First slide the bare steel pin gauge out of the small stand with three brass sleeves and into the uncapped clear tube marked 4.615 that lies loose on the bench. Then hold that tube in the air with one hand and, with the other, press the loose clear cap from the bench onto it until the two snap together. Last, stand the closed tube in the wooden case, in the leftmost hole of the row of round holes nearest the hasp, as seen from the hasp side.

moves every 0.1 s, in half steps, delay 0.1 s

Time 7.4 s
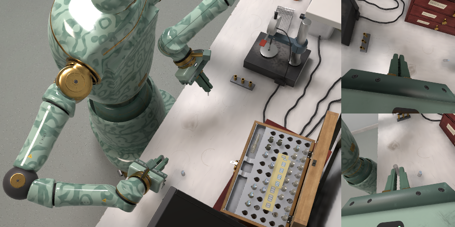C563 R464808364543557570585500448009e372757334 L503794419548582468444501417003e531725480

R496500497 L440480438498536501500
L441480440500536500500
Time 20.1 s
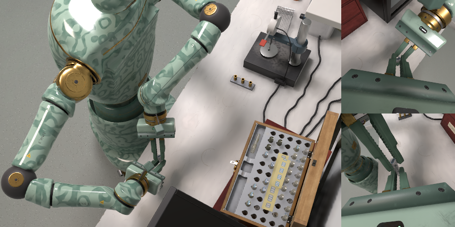C563 R463808364542558570586500449009e371757334 L463799362499579438400500501011e510738449

hold
L500506500
L500510500
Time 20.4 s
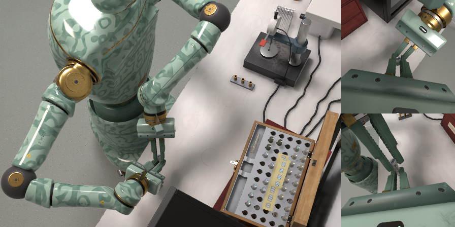C563 R463808364542557570586500449009e371757334 L463798362499579438400500501011e510738449

L500512500
L498516501
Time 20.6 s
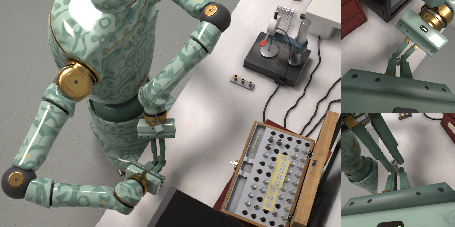C563 R463809363542558570586500449009e371757334 L463799362499578438400500502011e510739449

L499518503
L501520502
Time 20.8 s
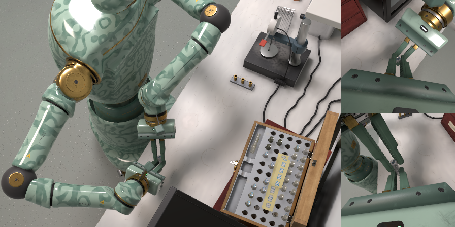C563 R463809363542558570586500449009e371757334 L463800362499578438400500502011e510740448

L500518500
hold
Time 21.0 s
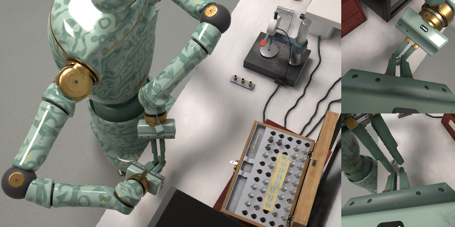C563 R463810363541559570586500449009e371757334 L463801362499578437400500502011e510740449

hold
L500508500
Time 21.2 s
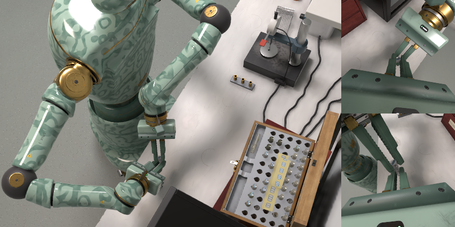C563 R463810363541559569586500449009e371757334 L463801362499578437400500502011e510740449

L500500500
L500494500
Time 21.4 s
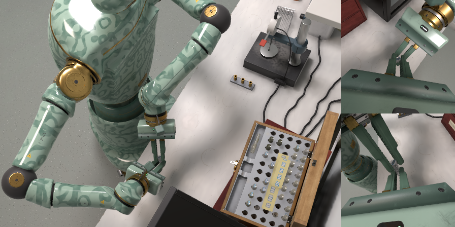C563 R463810363542558570586500449009e371757334 L463801362499578438400500502011e510740448

L500492500
L500492500
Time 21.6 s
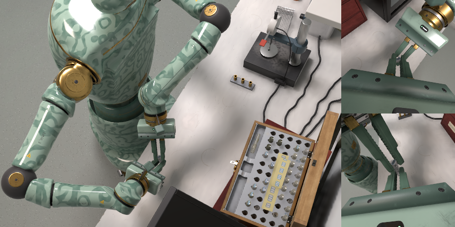C563 R463809364542558570586500449009e371757334 L463800362499579438400500502011e510739449

L500494500
hold
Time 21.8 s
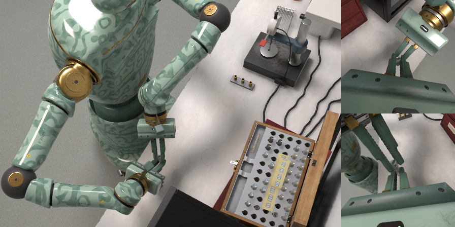C563 R463808364542557570586500449009e371757334 L463799362499579438400500501011e510739449

hold
L498496501500500500510
hold
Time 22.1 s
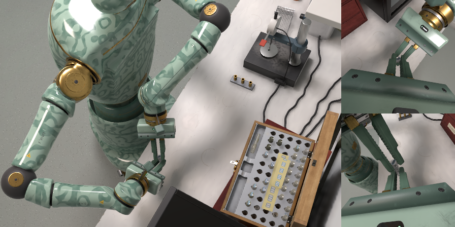C563 R463808364542557570586500449009e371757334 L463799362499579438400500501011e510739449

hold
hold
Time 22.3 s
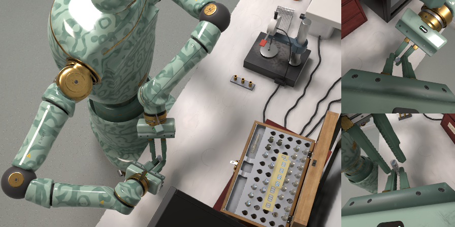C563 R463808364542557570586500449009e371757334 L463799362499579439400500501021e510738448

R500498500500506500500 L500500500500494500500
R500498500500520500500 L501500502500486500500e492504493
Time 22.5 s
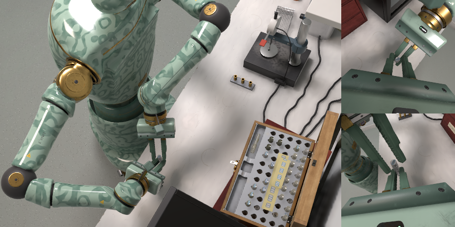C563 R463808364542558570586500448009e371757334 L463799362499579439400500501021e510738449

R500498500500532500500 L499500503500482500500
R501498502500536500500 L499502503500480500500
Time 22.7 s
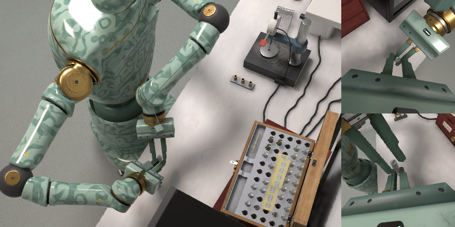C563 R463808363549558566580500440009e369755335 L463799362503579439400500495021e509739448

R500498500500532500500 L500502500500482500500
R500498500500526500500 L500502500500486500500
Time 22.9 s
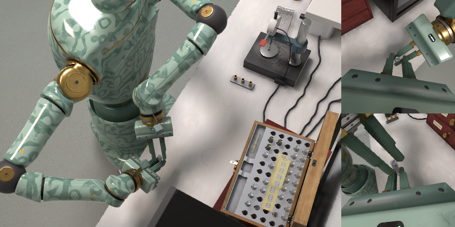C563 R464808364557558559572500430009e365752337 L463799362508579439401500487021e508738447

R500498500500516500500 L499500503499492498500
hold
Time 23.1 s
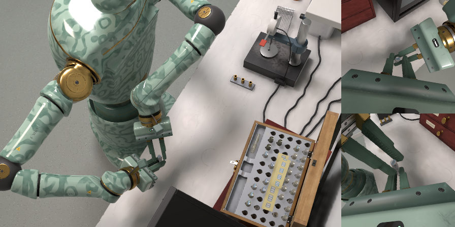C563 R464808363562558553565500424009e363750338 L463799362510579439402500483021e506738446

R500500500499502498500
L500500500
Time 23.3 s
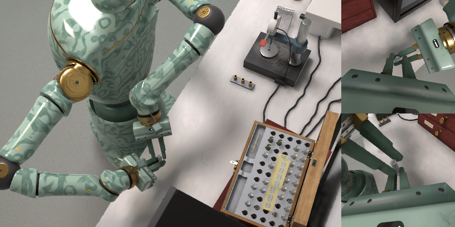C563 R464808363563558553564500423009e362749339 L463799363511579439402500482021e506737446

R498498501500500500500 L500500500500500500479
hold
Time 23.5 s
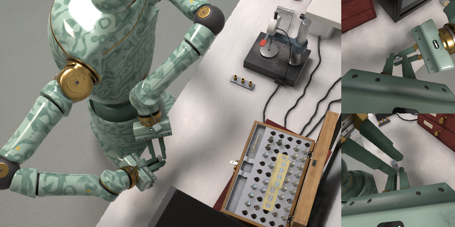C563 R464808363563557552564500423009e362749339 L463799362511579439402500482019e506737446

R501498502
hold
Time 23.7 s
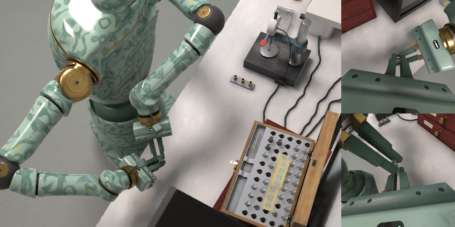C563 R464808363563557552564500423009e362749339 L463799362511579439402500482011e506738446

hold
hold
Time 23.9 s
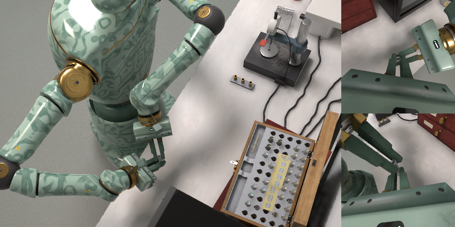C563 R464808363563557552564500423009e362749339 L463799362511579439402500482011e506738446

R500498500500500500531
hold
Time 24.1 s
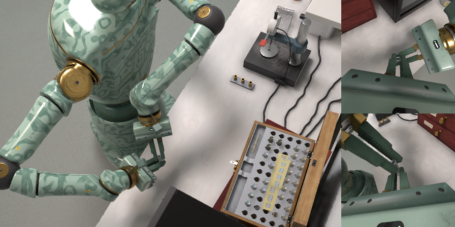C563 R464808363563557552564500423011e362749339 L463799362511579439402500482011e506737446

hold
hold
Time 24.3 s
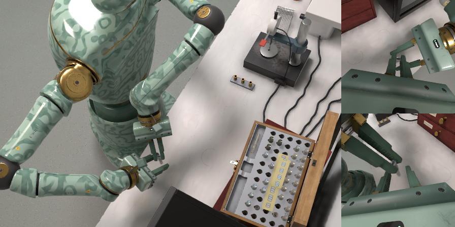C563 R464808363563557552564500423040e362749339 L463799362511579439402500482011e506738446

R490492494 L504484503500496500500
R475478481e479488515 L513458503500492500500
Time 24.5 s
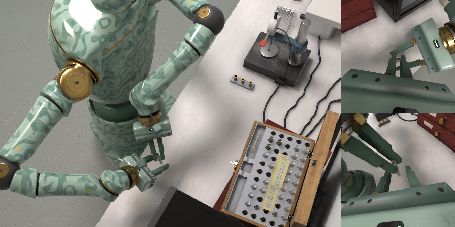C563 R464808363563557552564500423040e362749339 L463799362511579439402500482011e506738446

R464468473 L524438504500486500500
R462464470 L536432504500482500500
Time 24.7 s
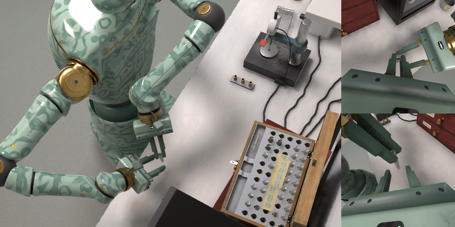C563 R460805360563557552564500423040e360748340 L465794363514579440402500478011e506735446

R465468470 L555434506500476500500
R472474476 L576440509500468500500
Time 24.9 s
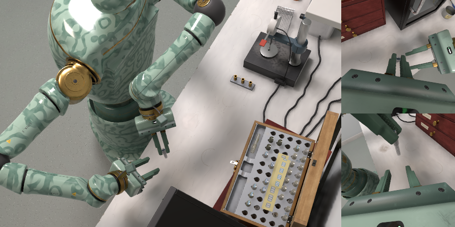C563 R456801357563557552564500423040e356745343 L470786363518579441404500471011e506730448

R481482485 L588442510500464500500
L592444510500464500500
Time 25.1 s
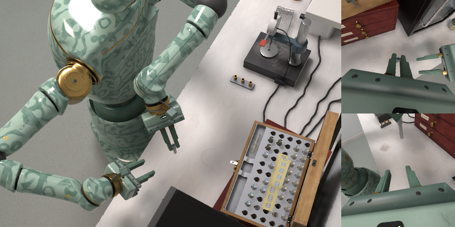C563 R453799354563557552564500423040e353743345 L479780364526579444409500458011e508726451

L593446512500464500500
L593446512500462500500
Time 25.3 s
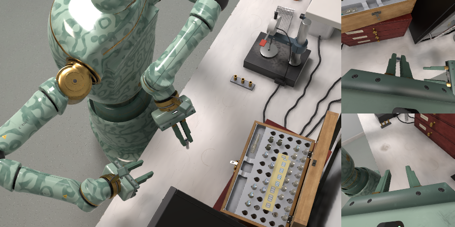C563 R453798354563557552564500423040e353743346 L489774365533579448416499446011e509722454

L593444512501462497500e501478515
L593446512501464497500
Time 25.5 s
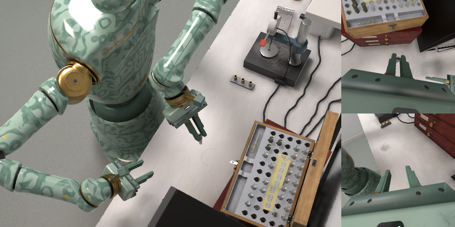C563 R453798354563557552564500423040e353743346 L499768367540579453424499435011e510718456

L594452513500464500500
L594460513500466500500
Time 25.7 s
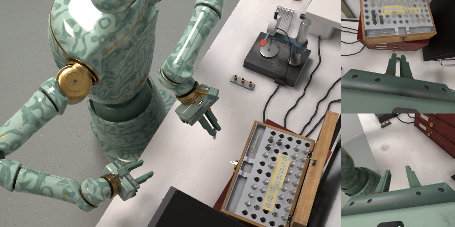C563 R453798354563557552564500423040e353743346 L510762368546579460434500425011e510717458

L594472513499472498500
L595486511499480498500
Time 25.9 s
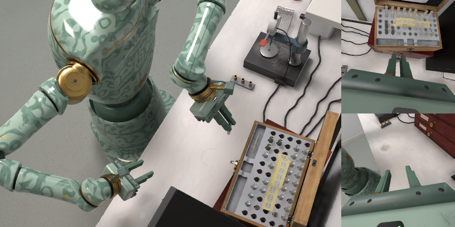C563 R453798354563557552564500423040e353743346 L520758369550579466444500417011e509715458

L595496511499484498500
L590500511500486500500
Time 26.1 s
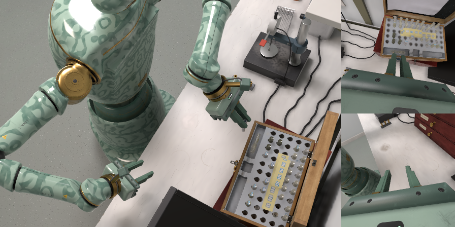C563 R453798354563557552564500423040e353743346 L531757371553579469450500414011e510715459

L574502510500490500500
L553500507499492498500
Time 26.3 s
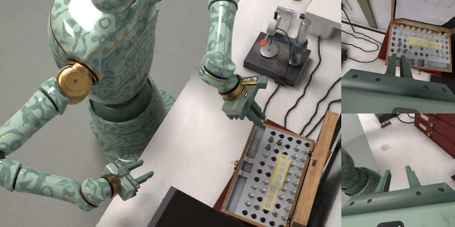C563 R453798354563557552564500423040e353743346 L541758372554579472454500411011e512717459

R498498501 L531500504
L513500503
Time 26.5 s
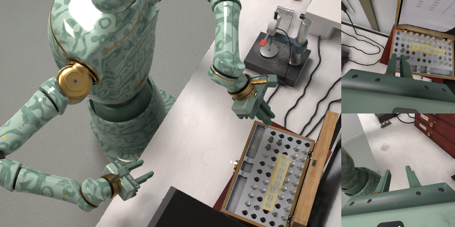C563 R453798354563557552564500423040e353743346 L546758372555579473456500410011e513719459

hold
hold
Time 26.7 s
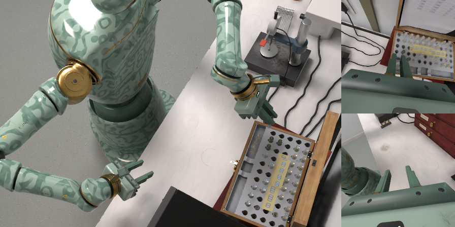C563 R453798354563557552564500423040e353743346 L547758373556579473456500410011e513719459

hold
hold
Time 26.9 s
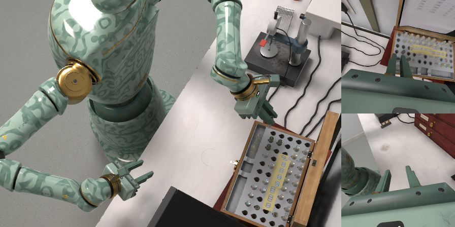C563 R453798354563557552564500423040e353743346 L547758373556579473456500410011e513719459

hold
L497498499
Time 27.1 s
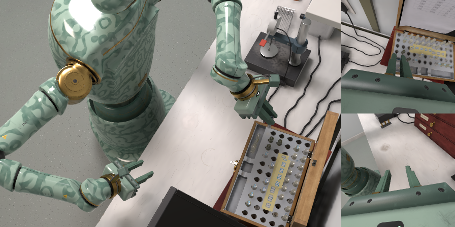C563 R453798354563557552564500423040e353743346 L547758373556579473456500410011e513719459

hold
hold
